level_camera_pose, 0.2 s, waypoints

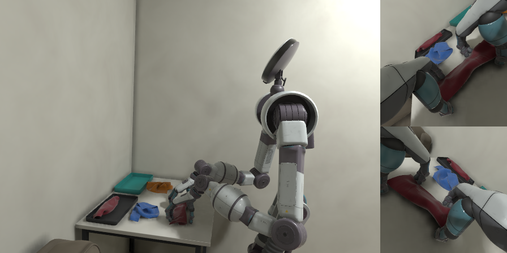R -9 684 1447, 0 100 0, -98 0 -18, 80, tips 21 8 153, 29 108 154, 6 108 154. L -8 685 1286, 0 100 0, 98 0 -22, 86, tips 21 -5 153, 30 -110 155, 5 -111 154. Base. Camera 704, 1 14 99, 100 -6 0
R498671612500600500402500482080t500500500i500500500m500500500 L498671572500600500598500478086t500500500i500500500m500500500 B500500500

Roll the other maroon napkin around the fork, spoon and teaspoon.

R498672612500600500402500482054t501519499i500487500m500493500 L498671572500600500598500478059t501480500i499513500m500507500
